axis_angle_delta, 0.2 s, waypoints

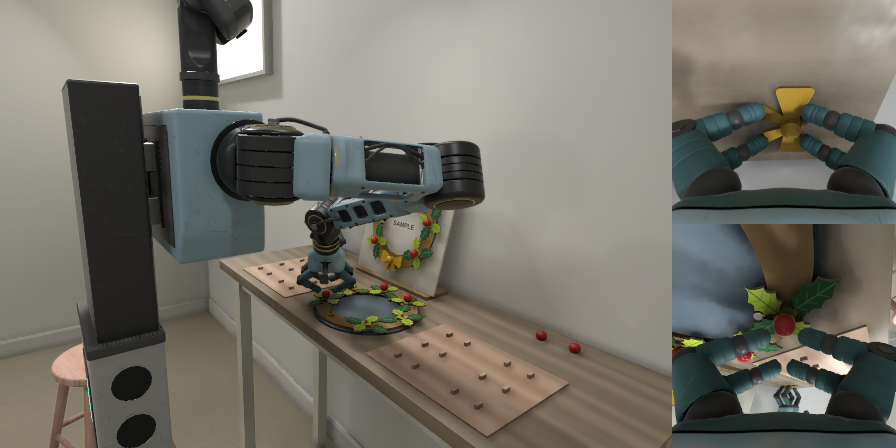R 343 37 26, 25 35 -90, -81 59 0, 22, tips 19 -19 108, 19 20 108, -19 10 107, -19 -10 107. L 589 400 -10, 0 0 -100, 4 100 0, 30, tips 19 22 109, 19 -24 110, -19 -24 109, -19 24 110. Base. Camera -178 -749 397, 56 80 -22, 82 -57 1

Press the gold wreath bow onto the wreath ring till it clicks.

right position: 0.7 -1.1 2.1; rotation: -0.47 -0.05 -0.88 1.1; gripper: 3.2; thumb: 0.0 -0.4 0.1; index: 0.0 0.3 0.1; middle: 0.0 1.2 0.1; ring: 0.0 -1.1 0.1
left position: 0.0 0.0 0.1; gripper: 1.4; thumb: 0.0 -0.2 -0.2; index: 0.0 0.4 -0.2; middle: 0.0 0.4 -0.2; ring: 0.0 -0.3 -0.2
base: 0.0 0.0 0.0
